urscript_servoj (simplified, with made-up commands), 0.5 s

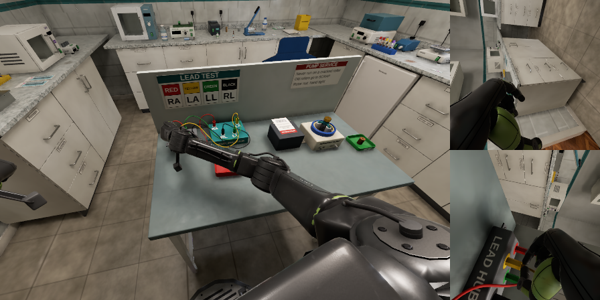R joints 54 12 -57 69 -2 -51 -12, 708 -95 72, 66 -54 -52, 63 78 -1, 0, tips 16 36 107, 19 53 107, 7 45 63, -10 43 56, -22 42 51. L joints 79 65 -76 118 -146 87 -159, 514 375 202, 18 68 -71, -97 25 0, 47, tips 15 -4 123, 15 -89 124, 6 -43 74, -10 -40 66, -22 -39 59. Torso joints 446. Base. Camera 92 -31 557, 64 -30 -71, -42 -91 0
right: servoj([0.9393, 0.2152, -0.9974, 1.2105, -0.0435, -0.8927, -0.2071])
right: rq_move(255)
right: set_thumb([0.016, 0.036, 0.107])
right: set_index([0.019, 0.053, 0.107])
right: set_middle([0.007, 0.045, 0.063])
right: set_ring([-0.010, 0.043, 0.056])
right: set_little([-0.022, 0.042, 0.051])
left: servoj([1.3856, 1.1290, -1.3217, 2.0665, -2.5541, 1.5119, -2.7727])
left: rq_move(129)
left: set_thumb([0.015, -0.004, 0.123])
left: set_index([0.015, -0.089, 0.124])
left: set_middle([0.006, -0.043, 0.074])
left: set_ring([-0.010, -0.040, 0.066])
left: set_little([-0.022, -0.039, 0.059])
set_torso([0.446])
set_base([0.000, 0.000, 0.0000])

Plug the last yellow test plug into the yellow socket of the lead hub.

right: servoj([0.9495, 0.2188, -0.9959, 1.2172, -0.0190, -0.9165, -0.2247])
right: set_thumb([0.020, 0.053, 0.095])
right: set_index([0.023, 0.036, 0.097])
right: set_middle([0.007, 0.045, 0.062])
left: servoj([1.3872, 1.1312, -1.3206, 2.0704, -2.5527, 1.5141, -2.7725])
left: rq_move(130)
left: set_little([-0.021, -0.039, 0.059])
set_base([0.000, 0.000, -0.0004])
